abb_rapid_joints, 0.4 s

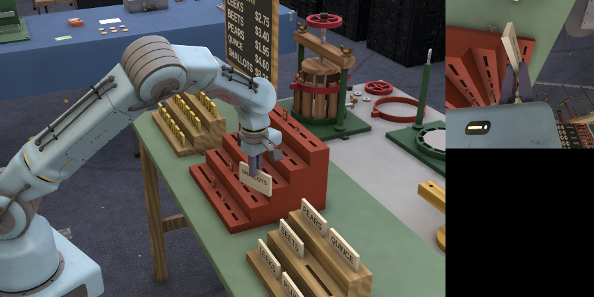R joints 43 46 40 90 -53 66 -98, 592 -181 195, 0 -1 -100, -100 4 0, 6. Torso joints 570. Base. Camera -263 -961 893, 61 63 -48, 71 -70 -3
MoveAbsJ [43.1,46.3,40.1,90.4,-52.6,66.0,-97.9], vmax, fine, tool0;
g_MoveTo 6.3;
Set_torso [570.2];
Set_base [0.0,0.0,0.0];

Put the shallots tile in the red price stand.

MoveAbsJ [43.2,46.2,40.1,90.5,-52.5,65.9,-97.9], vmax, fine, tool0;
g_MoveTo 0.0;
Set_base [9.5,22.2,11.8];
